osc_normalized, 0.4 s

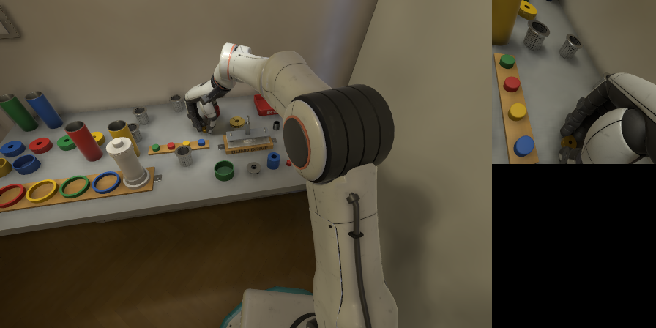R 657 376 23, 0 0 -100, 50 87 0, 15, tips 21 46 176, 34 80 179, 9 84 178, -14 58 85, -30 57 76. Base. Camera 20 165 556, 66 6 -75, 10 -100 0

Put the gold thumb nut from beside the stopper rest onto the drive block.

[-0.164, -0.263, 0.271, 0.008, 0.001, -0.102, 1.00, -0.002, 0.014, -0.005, -0.004, -0.007, -0.005, 0.002, -0.006, -0.006, -0.006, 0.010, -0.022, -0.004, 0.008, -0.018, 0.000, 0.000, 0.000]
